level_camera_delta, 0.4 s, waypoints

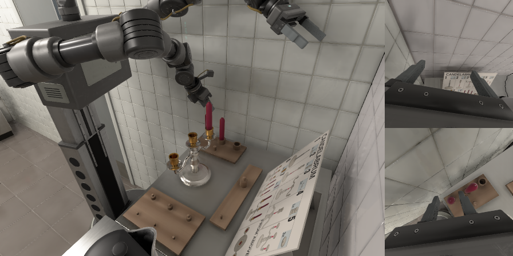R 45 452 867, 43 86 29, 57 -1 -82, 46. L 316 136 625, 58 53 -62, -72 -2 -70, 110. Camera 1507, -3 54 84, 100 5 0

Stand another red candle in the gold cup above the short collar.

R498586500 L500500500
